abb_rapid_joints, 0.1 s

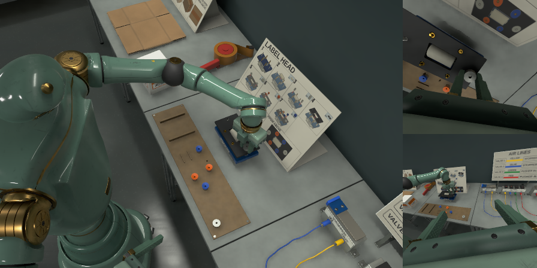R joints 13 69 33 125 -96 83 -37, 416 -321 1262, 64 65 -41, 73 -68 5, 110. L joints 84 18 -77 54 -140 109 45, 612 166 961, 1 0 -100, 70 -71 0, 25. Torso joints 356. Base. Camera 473 -530 2000, -2 58 -81, 100 3 0
T_ROB_R: MoveAbsJ [13.3,68.8,33.0,125.1,-96.1,82.8,-37.3], vmax, fine, tool0;
T_ROB_R: g_MoveTo 110.0;
T_ROB_L: MoveAbsJ [83.7,17.6,-77.5,54.0,-139.9,109.1,44.6], vmax, fine, tool0;
T_ROB_L: g_MoveTo 25.4;
Set_torso [356.3];
Set_base [0.0,0.0,0.0];

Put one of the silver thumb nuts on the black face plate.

T_ROB_R: MoveAbsJ [13.3,68.9,32.9,125.1,-96.1,82.7,-37.3], vmax, fine, tool0;
T_ROB_L: MoveAbsJ [83.5,17.4,-77.5,53.7,-139.8,108.8,44.6], vmax, fine, tool0;
T_ROB_L: g_MoveTo 15.5;
